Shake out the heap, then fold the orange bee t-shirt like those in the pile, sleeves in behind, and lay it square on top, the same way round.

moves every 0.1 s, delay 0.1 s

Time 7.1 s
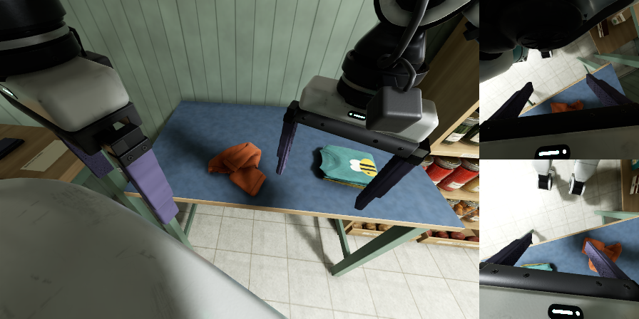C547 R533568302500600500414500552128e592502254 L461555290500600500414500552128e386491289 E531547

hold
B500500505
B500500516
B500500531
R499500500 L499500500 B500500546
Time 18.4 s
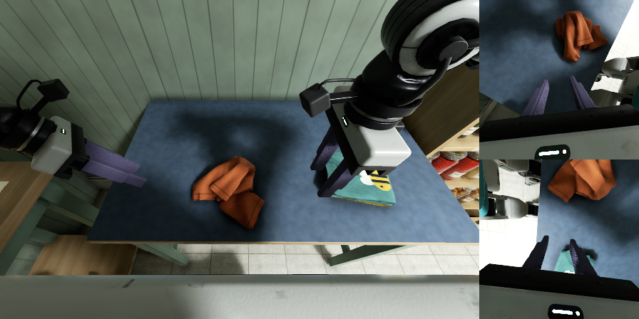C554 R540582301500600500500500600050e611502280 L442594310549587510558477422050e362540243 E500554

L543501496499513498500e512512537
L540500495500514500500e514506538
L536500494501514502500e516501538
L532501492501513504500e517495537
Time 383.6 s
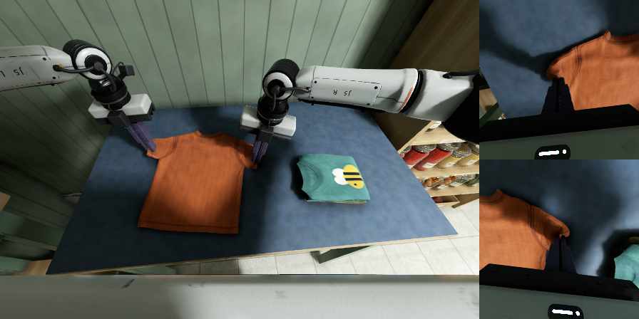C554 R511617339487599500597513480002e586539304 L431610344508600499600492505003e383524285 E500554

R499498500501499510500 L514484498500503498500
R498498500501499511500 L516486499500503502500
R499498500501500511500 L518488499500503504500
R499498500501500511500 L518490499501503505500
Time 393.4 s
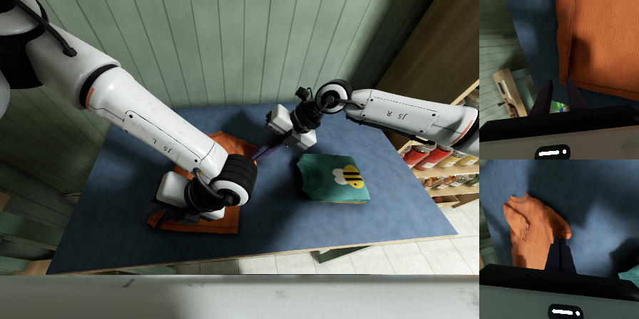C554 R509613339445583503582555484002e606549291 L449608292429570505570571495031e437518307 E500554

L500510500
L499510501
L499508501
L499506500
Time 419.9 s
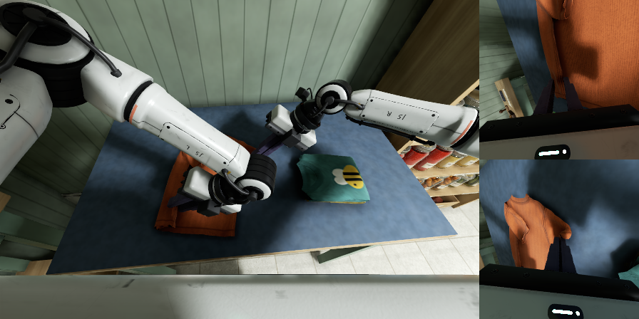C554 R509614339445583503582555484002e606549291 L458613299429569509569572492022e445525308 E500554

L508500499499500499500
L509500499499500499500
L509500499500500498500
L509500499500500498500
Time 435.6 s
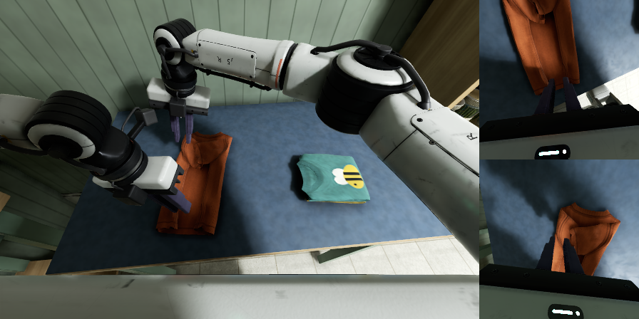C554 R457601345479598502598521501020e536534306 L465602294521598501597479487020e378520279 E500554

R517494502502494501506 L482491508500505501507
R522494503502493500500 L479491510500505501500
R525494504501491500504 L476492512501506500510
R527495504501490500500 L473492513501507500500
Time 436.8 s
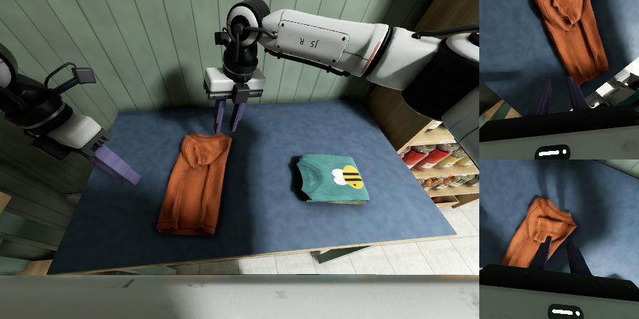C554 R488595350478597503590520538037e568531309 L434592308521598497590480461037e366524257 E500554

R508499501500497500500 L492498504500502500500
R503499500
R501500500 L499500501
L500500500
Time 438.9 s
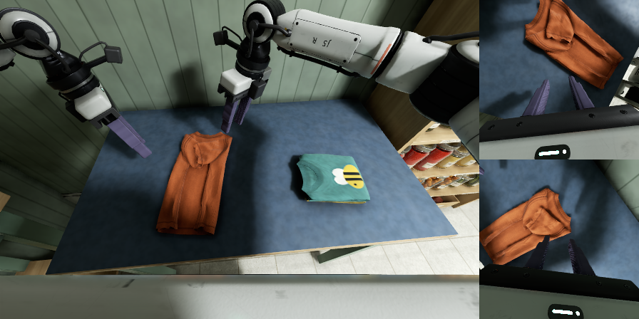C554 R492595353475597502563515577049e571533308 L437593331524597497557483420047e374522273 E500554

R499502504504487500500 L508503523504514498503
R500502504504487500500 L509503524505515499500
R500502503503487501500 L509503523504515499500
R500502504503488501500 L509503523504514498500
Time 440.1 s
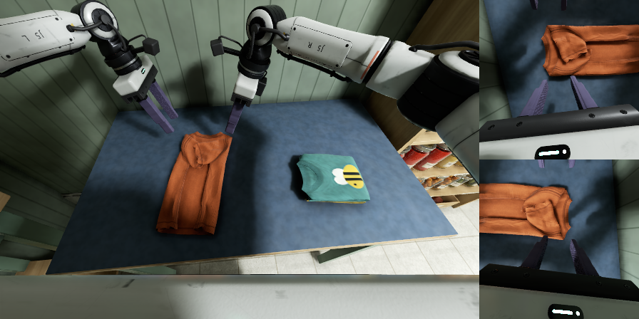C554 R492598358471596501515503599054e568536308 L448598358529596496501496400054e394527294 E500554

R500503503501495501500 L508504510502505499500
R500503503501497500500 L507504508501503500500
R499504503501498500500 L506504505501502500500
R499504502 L506505503500501500500
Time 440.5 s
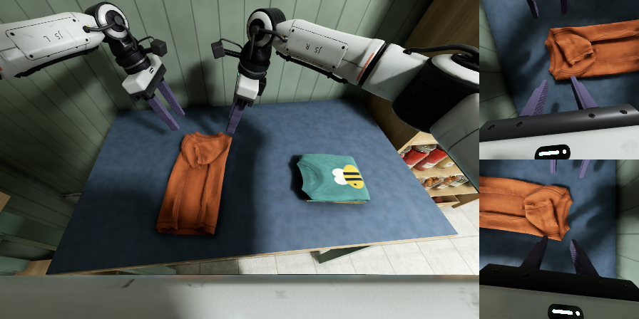C554 R491600360471596501508502600054e567537308 L451600362529596496494498400054e399529297 E500554

R498505502500500499500 L506506502
R496507503499500499500 L507507502499500501500
R495508502499500499500 L506508502e509499505
R494509502499500499500 L506509501499500501500
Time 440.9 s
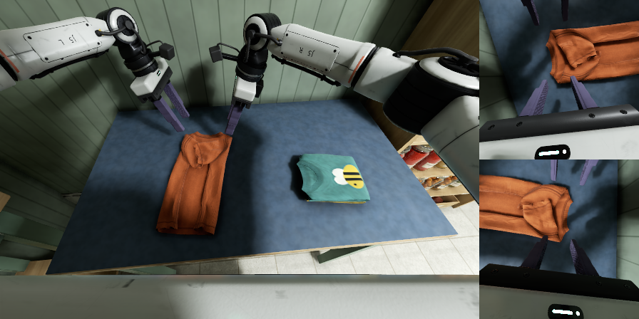C554 R490602361471596500507502600054e564538309 L454602363528596495493497400054e402530299 E500554

R493509502499500499500 L506508501499500502500
R494508502499500499500 L505508501
R495507501499500499500 L504507501
R496506501499500499500 L503506500500500501500
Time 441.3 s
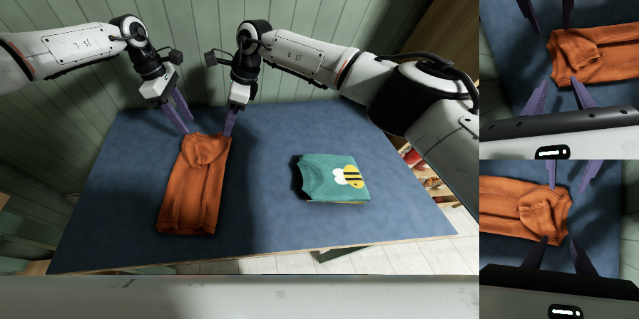C554 R488606362473596498507504600054e559539309 L456606364527596494493495400054e406531301 E500554

R497504501 L502504500499500501500
hold
hold
hold
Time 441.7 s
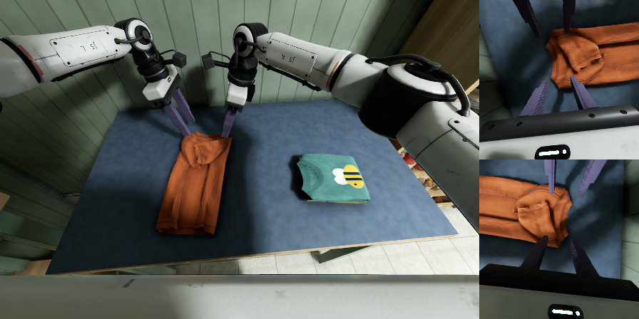C554 R487607362474596497507505600054e556540309 L457607364526596493493494400054e407531302 E500554

R500502500 L500502500
R499505500 L500505500
R499509499499500499500 L500509499500501501500
R499512499 L500512499
R499513499500500499500 L501513499501500501500
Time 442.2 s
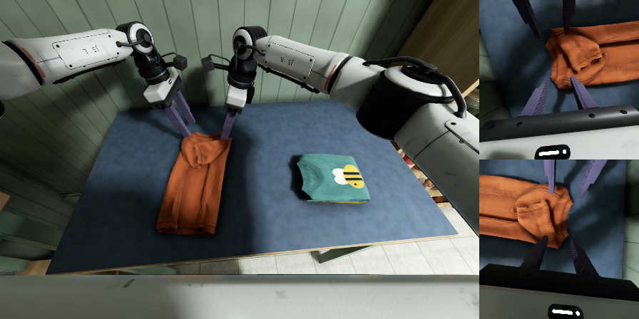C554 R486609362474597497507505600054e555541308 L457609364525597493493495400054e408532302 E500554

R499512499 L501512499
R499509499 L500509499
R500507500 L500507500
L500504500500500501500
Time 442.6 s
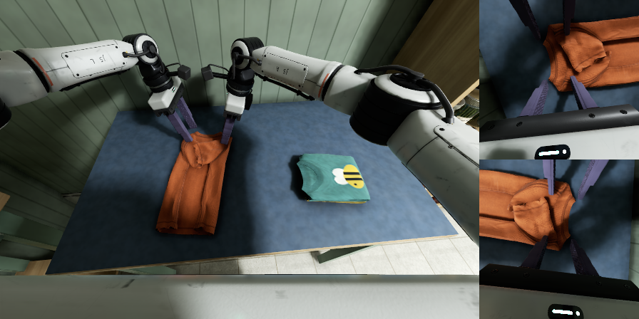C554 R486615361475597497507505600054e553543308 L458614363524597494493495400054e408535302 E500554

hold
hold
hold
hold
R500501500 L500501500
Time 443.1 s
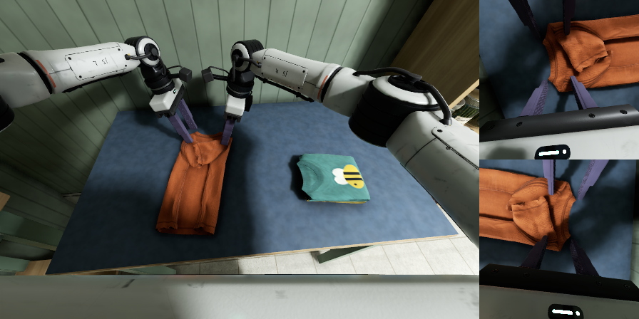C554 R486615361475597497507505600054e553544308 L458616363523597494493495400054e408535302 E500554

R499503500 L501502500
R499503500 L501503500
R499503500 L501503500
L501503499
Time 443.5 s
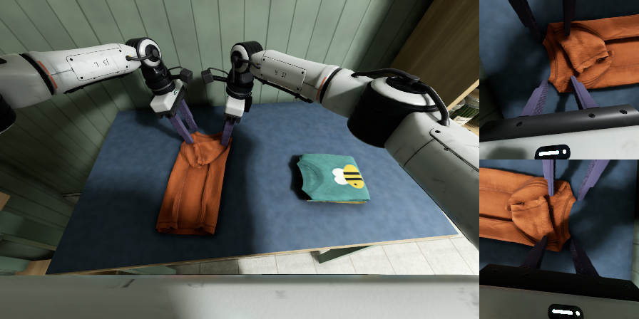C554 R486616361475597497507505600054e553544308 L458616363523597494493495400054e408535302 E500554

R500502500 L501504499
R500502500 L500504500
L500503500
R500502500
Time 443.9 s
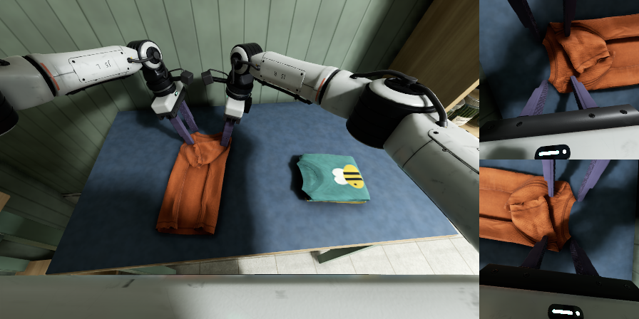C554 R486617361475597497507505600053e553544308 L458617363523597494493495400054e409536303 E500554

R499502500500500499495 L501503499500501500493
R499502499
R500502498500500500489 L500503498500500500490
R500502498 L500503497
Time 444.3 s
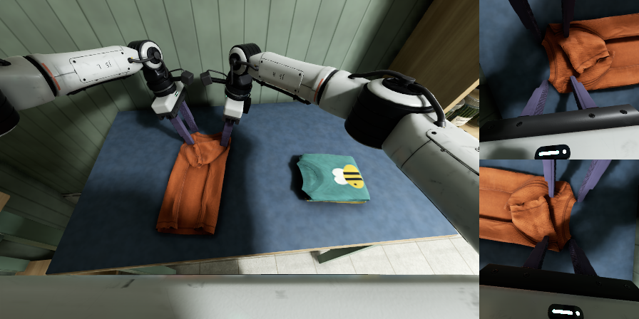C554 R485617361476597497507505600043e552544308 L458617363523597493492495400044e409536303 E500554

R500502498500500500490 L500503498500500500490
R500503498 L499503497500500500490
R500503498500500500497 L499504498500500500495
R500503497 L499503497
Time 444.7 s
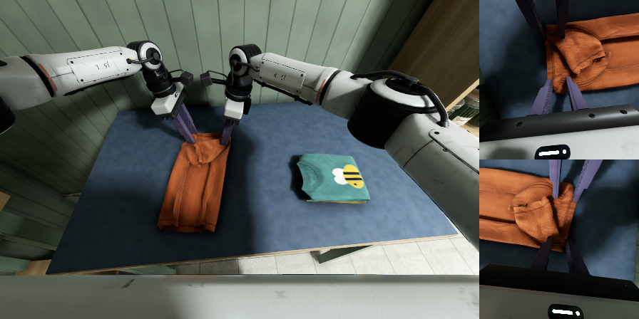C554 R485617360475597497507505600030e553545308 L458617362523597493492495400029e408536302 E500554

R500504498500500500493 L499503497500500500493
R500503497
R500503498500500499493 L500504498500500500495
R500504498 L500504497
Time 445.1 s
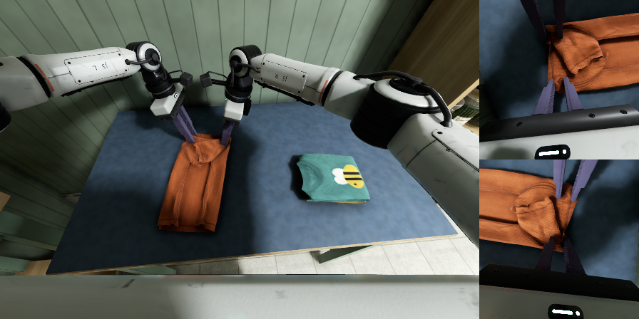C554 R485617359475597497507505600017e554545308 L458617361523597493492495400018e407536302 E500554

R501504498500500500494 L499503497500500500493
R501503497 L499503497
R501504498499500500497 L499504498500500500496
R500504497 L499504497
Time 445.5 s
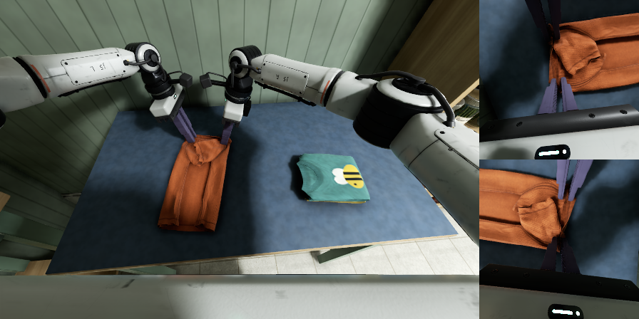C554 R485617358475597497507505600007e555545308 L458617360524597494492495400007e405535301 E500554

R500504497 L499504497
R501504497 L499504497
R501504497 L499504497
hold
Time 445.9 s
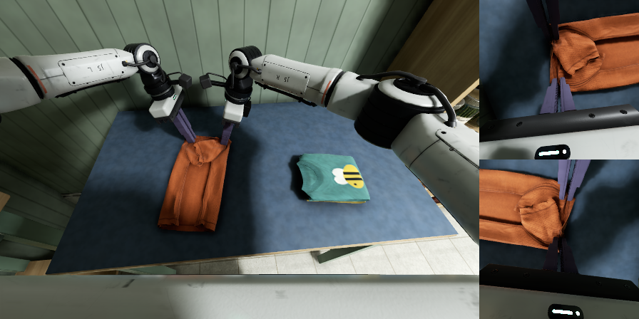C554 R485617357475597497507505600006e556545308 L458617359524597494492496400007e404535301 E500554

hold
hold
hold
hold
hold
hold
R500505499
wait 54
R500502499500500499500 L499502499499499500500
R500501499 L500501499
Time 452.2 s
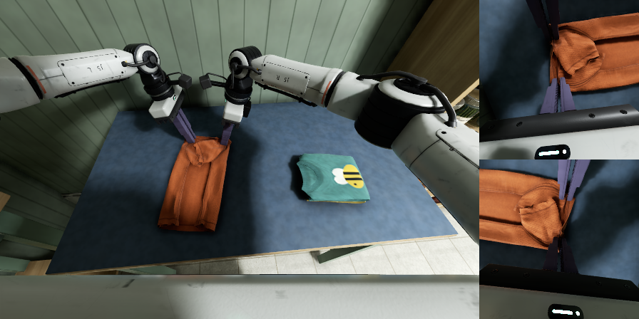C554 R485617357475597497507505600006e556545308 L458617359524597494492496400006e404535301 E500554

R500500499 L500499499
R501498499 L500498499
R504497499500502500495 L503497502500502500500
R507496500501504500500 L507496504501504500500
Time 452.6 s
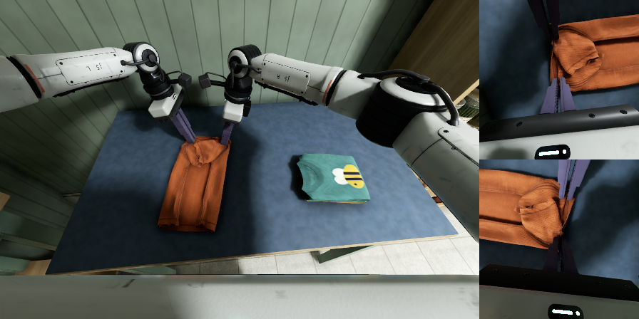C554 R485616356476597497508505600006e557544308 L458616358524597493493495400006e404535300 E500554

R509497501502505500500 L510497505501505500500
R509498500502505500500 L510498505501505499500
R509499500501505500500 L510499504502505499500
R509498500501506500500 L510499504502506499500
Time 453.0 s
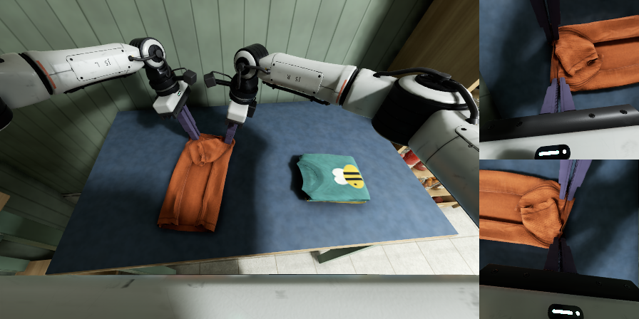C554 R489615356476597501515503599004e563543308 L462615361524597493485496401006e408535302 E500554

R510498499502506500500 L511498505502506499500
R511498499502506500500 L511498505501506499500
R510499499502506500500 L511499504501506500500
R510499499502506500500 L512499504502506499500
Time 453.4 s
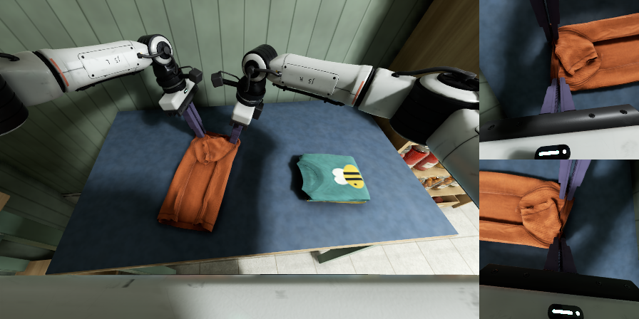C554 R493614356476597506524500597004e569543308 L467614363525597493476499403006e412535304 E500554

R510498498501506500500 L512498504502506499500
R511498498501506500500 L512498503502506499500
R511499497502506500500 L512499503502506499500
R510499497502507500500 L513499503502506499500
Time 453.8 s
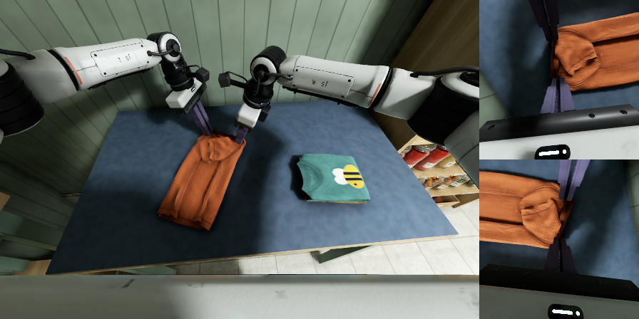C554 R498613355477597511533497594004e575542307 L472613364525596493467502406006e416536305 E500554

R510499497502507500500 L513498503502506499500
R511499496502506500500 L513498503502506499500
R511498496502506499500 L513499502502507498500
R511498497502507499500 L514499502502507498500
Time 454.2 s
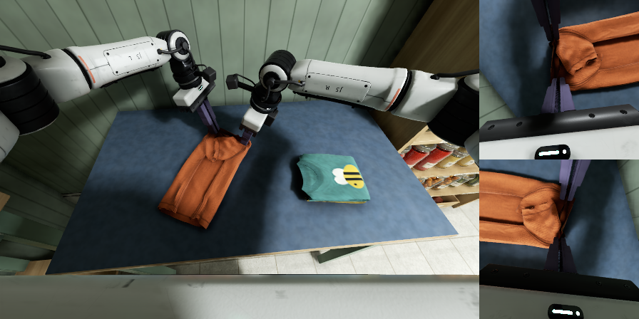C554 R503613354478596516542494591004e582541305 L478613365527596493458505409006e421536306 E500554

R511499496502507499500 L513499502502507498500
R511499496502507499500 L514498501502507498500
R511498495502507499500 L514498500502507498500
R511498495502507499500 L514499500502507499500
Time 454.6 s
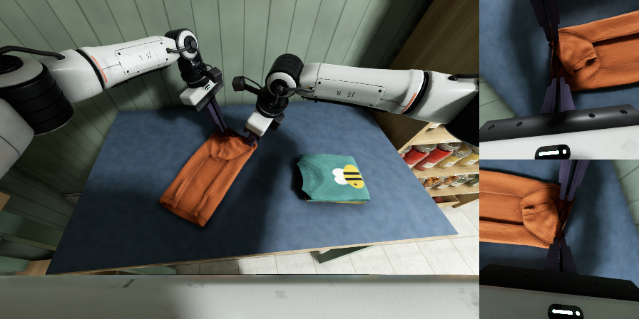C554 R507612352481596522551491585004e586540304 L484612366529596493448509415006e425537307 E500554

R511499494502507499500 L515499500502507499500
R511499494502507498500 L514499500502506498500
R510499494502507498500 L514499499502506498500
R510499494502508498500 L514498499502507498500
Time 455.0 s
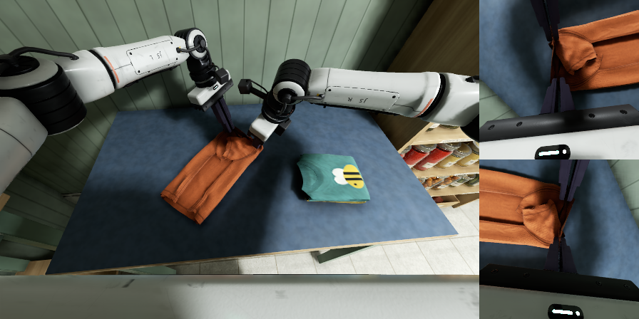C554 R512611350485595527560487579004e590539302 L491611366530595493440513421006e430538308 E500554

R510498494502508498500 L515498499502507499500
R510498493502507498500 L514498498502507499500
R510497493502507498500 L514498498502507498500
R510497493502507498500 L514497498502507498500
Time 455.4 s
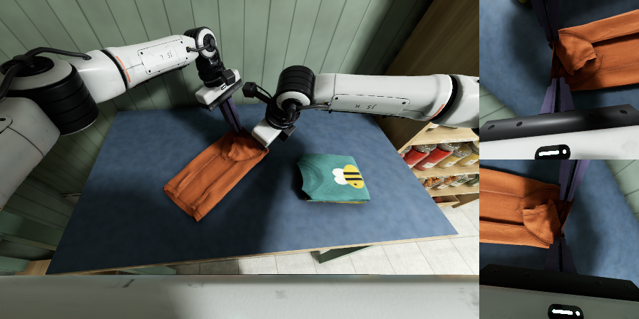C554 R517611346491595531568483571004e593538301 L497611365531595492432516428006e434538308 E500554

R509497493501507498500 L514496497502507498500
R509497492501507498500 L514496496502507498500
R509496492501507498500e503494499 L513496496502507498500
R509496491501507498500e503494499 L513496496501507498500
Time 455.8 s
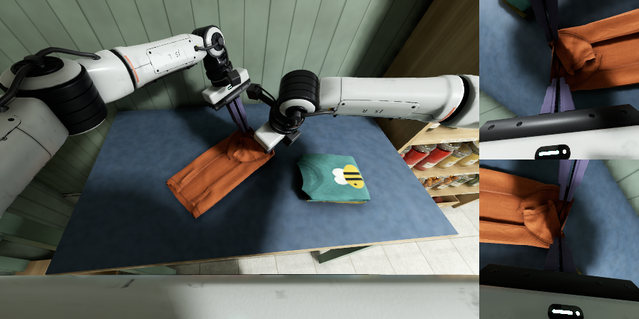C554 R521609343497594534574479563004e594537300 L503609364533594491425521437006e438538308 E500554

R508496491501507499500e502496499 L513496496501507499500
R507497492501507499500 L513497495501506499500
R508497492501507498500 L513496495501506499500
R507496491501507498500 L512496495501507498500
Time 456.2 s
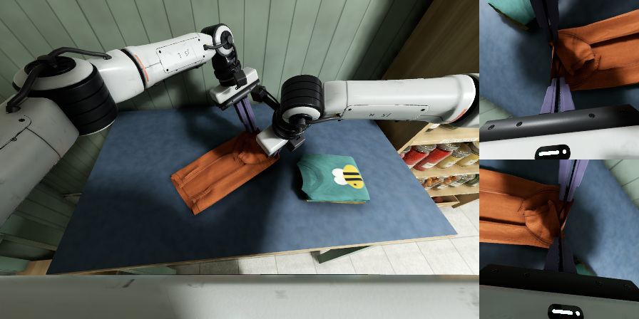C554 R524608340503593536580477555004e595535300 L509608361534593489420523445006e442538308 E500554

R507496491501507498500 L512496495501507498500
R507497491501507498500 L512497494501506499500
R506497491500506499500 L511496494501506499500
R506496491500506499500 L511496494501507498500
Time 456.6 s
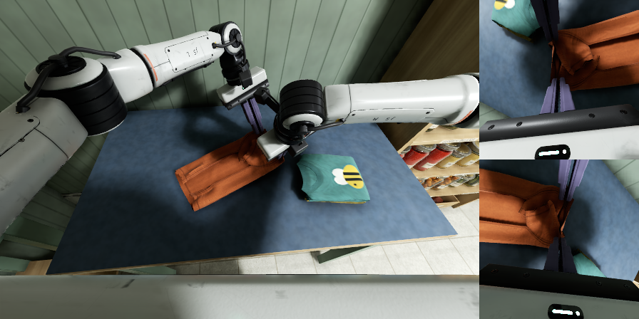C554 R527606335509593537585474546004e595535300 L514606359535593487415526454006e445538308 E500554

R506496491500506498500 L511496494501506498500
R505496491501506498500 L510497493500506499500
R505496491501507498500 L510496493500506499500
R505496492500506499500 L510496493501506499500
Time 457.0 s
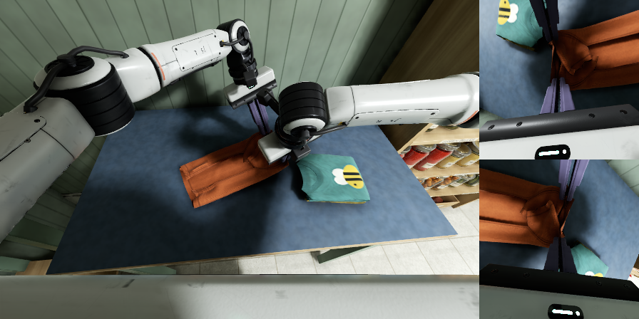C554 R530604331514592537588471538004e595534300 L519604356536592484412528462006e448537308 E500554

R504497492500506499500 L509496494501505498500
R504497491501506498500 L509497494500505498500
R504496491501505498500 L509497493500506499500
R504496492500505499500 L509496493501505499500
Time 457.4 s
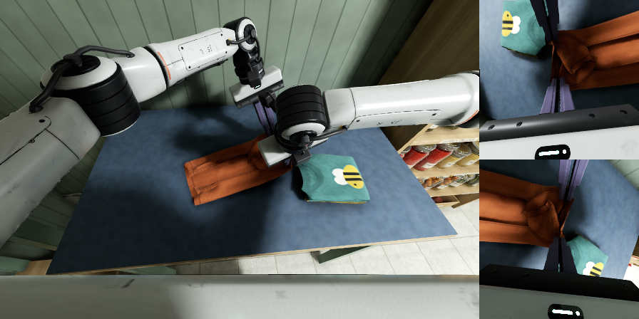C554 R532603328519591536590469530004e594534301 L523603353537591482410530470006e451537307 E500554

R503496492500506499500 L508496494501505499500
R502497493500505498500 L506497494500505499500
R502498496 L504498496
R501500498500501500500
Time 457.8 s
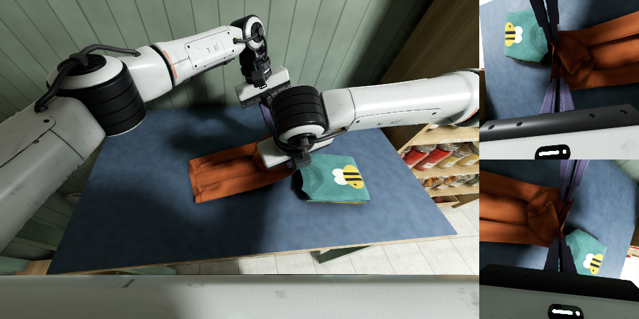C554 R533601325524591535592467523004e592533302 L526601351536591480408532477006e453537307 E500554

hold
R500500500 L500500500
hold
L499500500 B500500499
R499500500 B500500498
L499500501 B500500497
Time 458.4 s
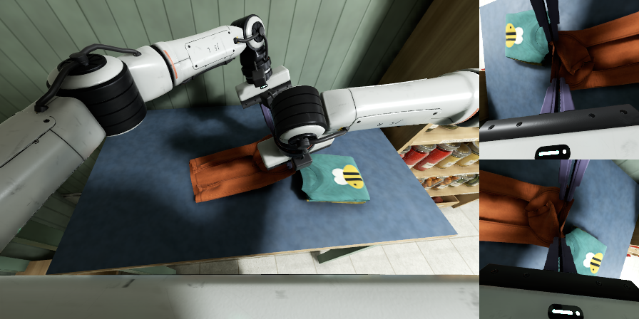C554 R533601324523591535592468523004e592533302 L526601350536591480408532477006e453537307 E500554

R498500501 L498500501500499500500 B500500495
R498500501500499500500 L497500501 B500500494
R497500501 L496500501 B500500493
R496500501500499500500 L495500501500499500500 B500500491
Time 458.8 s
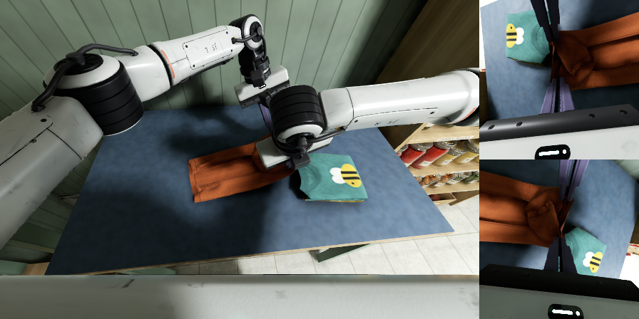C554 R532601325523591535592468524004e592533302 L526601351537591480408532476006e452537307 E500554

R494500502500499500500 L493500501500498500500 B500500490
R493500502500498500500 L492500501 B500500489
R493500502500498500500 L491500502500498500500 B500500488
R492500502500498500500 L490500502 B500500487
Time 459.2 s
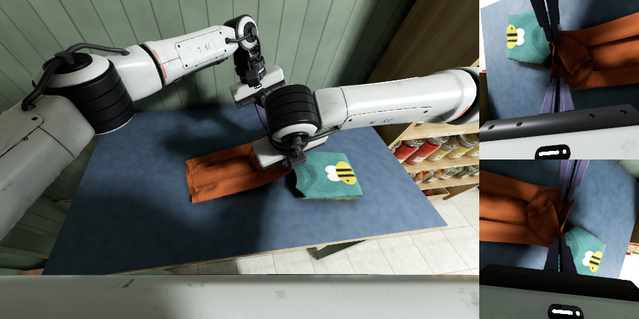C554 R530601325522591535591468526004e590533303 L523601351537591481409532475006e448537308 E500554

R491500502500498500500 L489500502500498500500 B500500485
R490500503500498500500 L488500502500497500500 B500500484
R490500503500497500500 L487500502500497500500 B500500483
R488500503500497500500 L485500502500497500500 B500500483
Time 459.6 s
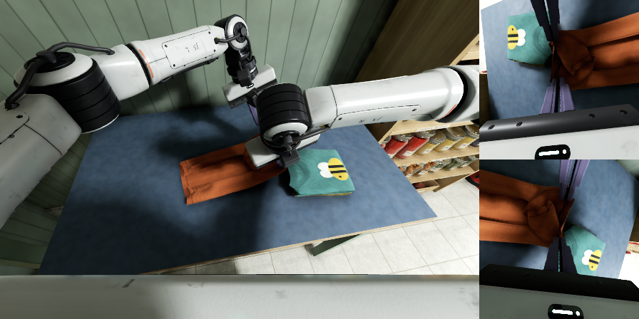C554 R526601327521591536590467529004e587533304 L518601352538591482410532471006e442537308 E500554

R487500503500497500500 L484500502500497500500 B500500482
R487500502500497500500 L483500502500497500500 B500500481
R487500502500497500500 L483500502500496500500 B500500480
R486500503500496500500 L483500501500496500500e481496499 B500500479
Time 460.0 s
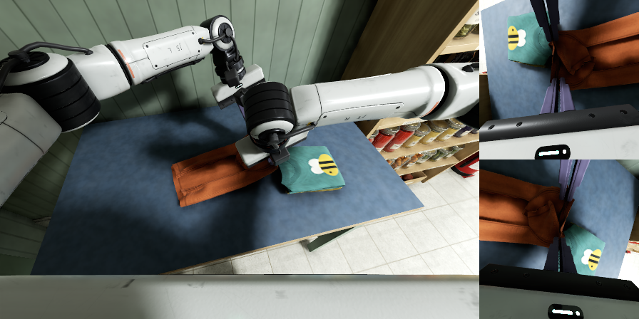C554 R521601328520591537588467533004e582533305 L511601353538591484411532467006e434537308 E500554

R485500503500496500500 L482500501500496500500 B500500478
R484500502501496500500 L481499501500496500500 B500500478
R484500502501496501500 L480499501500496500500 B500500477
R483500502500496501500 L479500500500496500500 B500500477
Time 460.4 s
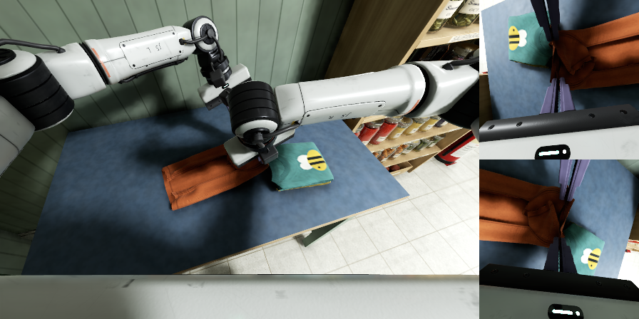C554 R514601329518591538586467539004e577533307 L503601353539591487414532461006e425535307 E500554

R483500502500496500500 L479500500500496500500 B500500477
R482500502500495500500 L478500500500495500500 B500500476
R482500501500495500500 L478500499500495500500 B500500476
R482499501500496500500 L478500499500496500500 B500500476
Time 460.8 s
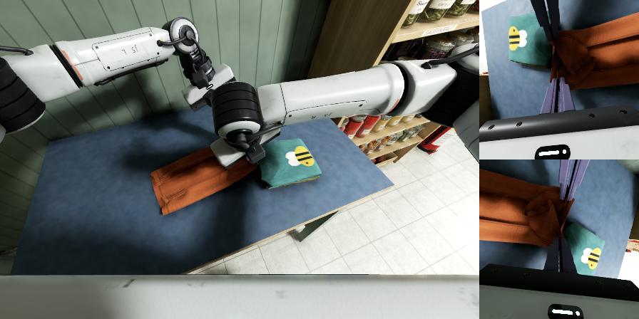C554 R506601330514591539583467545004e571533308 L494601353540591490417532455006e416535305 E500554

R482499501500496500500 L478500499500496500500 B500500476
R482500500500495500500 L478500498499495500500 B500500475
R482500500500495500500e486496502 L478500497499495500500 B500500475
R481500499500495500500 L478500497500495500500 B500500476
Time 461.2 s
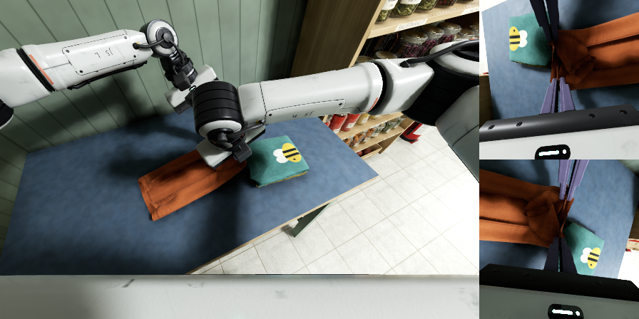C554 R498601330512591540580467551004e565533309 L484601353541591493420532449006e406535301 E500554

R481500499500495500500 L477500497500495500500 B500500477
R481500499500495501500 L477500496500496500500 B500500477
R482500499500496501500 L478500495500496500500 B500500476
R483500498500496500500 L479500495500496500500 B500500477
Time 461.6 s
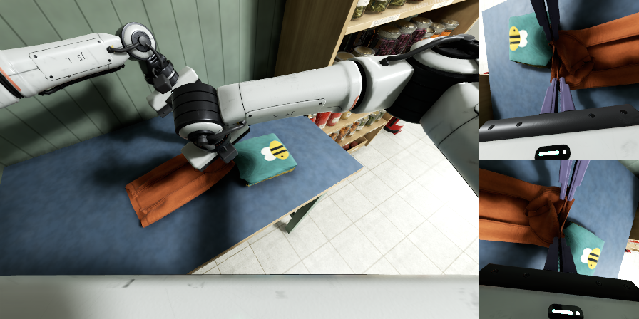C554 R490601330508591541576468557004e559533309 L474601351542591496424532444006e397535297 E500554

R482500498501496500500 L479500496500495500500e483495488 B500500478
R482500497501495500500 L479500496500495500500 B500500478
R483500497500495500500 L480500495500496500500 B500500479
R484500497500496500500 L481501494500496500500 B500500480
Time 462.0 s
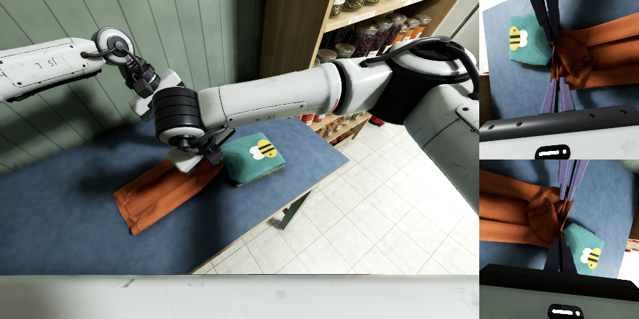C554 R482601329506591542572467562004e553533309 L464601349542591499428532438006e390534291 E500554

R484500497500496500500 L481500494500496500500 B500500481
R485500497500496500500 L482500494499496500500 B500500481
R485500497500497501500 L483500494499496500500 B500500482
R486500497500497501500 L484500494500497500500 B500500483
